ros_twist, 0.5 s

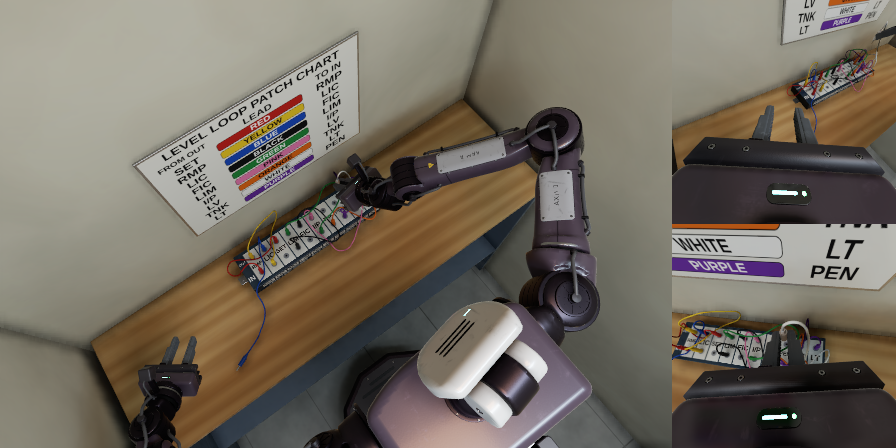R 600 -135 195, 70 16 -70, 21 -98 -1, 9. L 465 380 241, 70 -49 -52, -57 -82 1, 29. Base. Camera 109 148 1319, 34 -17 -93, -57 -82 -5

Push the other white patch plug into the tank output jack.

right_twist: {linear: {x: 0.018, y: 0.052, z: -0.127}, angular: {x: -0.02, y: -0.01, z: 0.00}}
right_gripper: {position: 0.000}
left_twist: {linear: {x: 0.001, y: 0.001, z: -0.001}, angular: {x: 0.00, y: 0.00, z: 0.00}}
left_gripper: {position: 0.029}
cmd_vel: {linear: {x: 0.000, y: 0.000}, angular: {z: 0.000}}
